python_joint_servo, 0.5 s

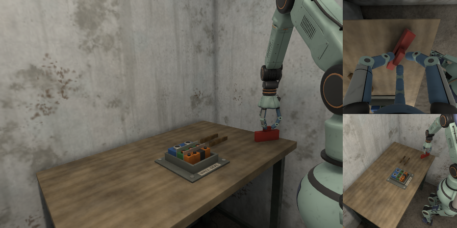R joints 41 33 106 9 36 161, 348 -322 78, 0 1 -100, -87 50 1, 28, tips 0 -22 146, 19 11 147, -19 11 147. Torso joints 275. Base. Camera -130 624 397, 77 -59 -24, -62 -78 -6
arm.servo_j([0.719, 0.573, 1.844, 0.158, 0.635, 2.817])
arm.gripper.move(0.028)
arm.move_thumb(0.000, -0.022, 0.146)
arm.move_index(0.019, 0.011, 0.147)
arm.move_middle(-0.019, 0.011, 0.147)
torso.move(0.275)
base.move(0.000, 0.000, 0.000)

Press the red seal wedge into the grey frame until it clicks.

arm.gripper.move(0.015)
arm.move_thumb(0.000, -0.020, 0.146)
arm.move_index(0.014, 0.008, 0.147)
arm.move_middle(-0.011, 0.006, 0.146)
